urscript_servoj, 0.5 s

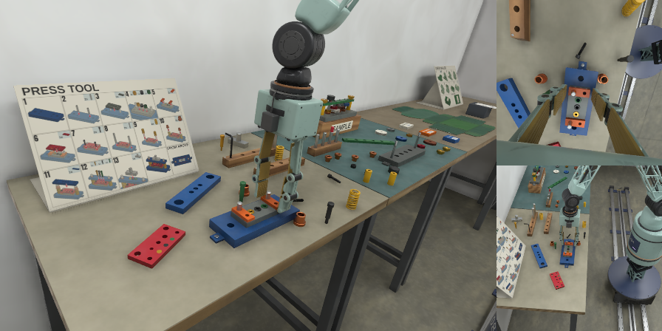R joints 4 30 122 2 28 110, 656 -34 912, 1 2 -100, -90 44 0, 68. Torso joints 72. Base. Camera 491 623 1292, 31 -85 -42, -92 -38 10
servoj([0.0650, 0.5171, 2.1304, 0.0428, 0.4840, 1.9277])
rq_move(156)
set_torso([0.072])
set_base([0.000, 0.000, 0.0000])

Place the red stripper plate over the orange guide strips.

servoj([0.0626, 0.4942, 2.1188, 0.0391, 0.5181, 1.9337])
rq_move(157)
set_base([0.000, 0.000, -0.0001])
